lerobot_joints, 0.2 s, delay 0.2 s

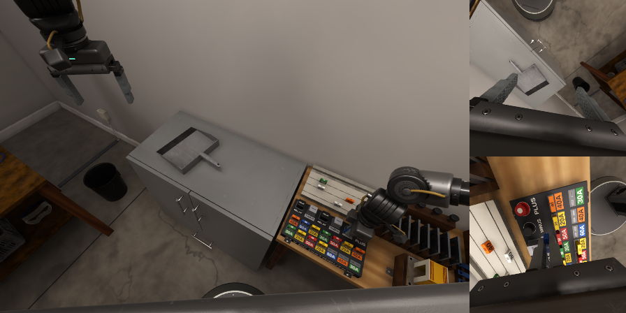R joints 56 65 -97 112 -58 -27 74, 334 -413 92, 0 0 -100, -83 55 0, 8. L joints 132 28 -129 93 -72 36 148, 552 288 508, 0 0 -100, 0 100 0, 110. Torso joints 917. Base. Camera 125 -4 806, 62 -3 -79, -5 -100 0
{"right_j1.pos": 55.8, "right_j2.pos": 64.6, "right_j3.pos": -97.0, "right_j4.pos": 112.2, "right_j5.pos": -58.4, "right_j6.pos": -26.8, "right_j7.pos": 74.3, "right_grip.pos": 7, "left_j1.pos": 132.2, "left_j2.pos": 27.7, "left_j3.pos": -129.2, "left_j4.pos": 92.8, "left_j5.pos": -71.8, "left_j6.pos": 35.7, "left_j7.pos": 148.0, "left_grip.pos": 100, "t1.pos": 917.0, "forward.pos": 0.0, "left.pos": 0.0, "turn_left.pos": 0.0}

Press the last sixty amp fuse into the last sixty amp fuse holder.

{"right_j1.pos": 51.4, "right_j2.pos": 59.9, "right_j3.pos": -100.3, "right_j4.pos": 117.9, "right_j5.pos": -56.4, "right_j6.pos": -35.9, "right_j7.pos": 82.0, "right_grip.pos": 0, "left_j1.pos": 132.2, "left_j2.pos": 27.7, "left_j3.pos": -129.2, "left_j4.pos": 92.8, "left_j5.pos": -71.8, "left_j6.pos": 35.7, "left_j7.pos": 148.0, "left_grip.pos": 100, "t1.pos": 916.3, "forward.pos": 0.0, "left.pos": 0.0, "turn_left.pos": 0.0}
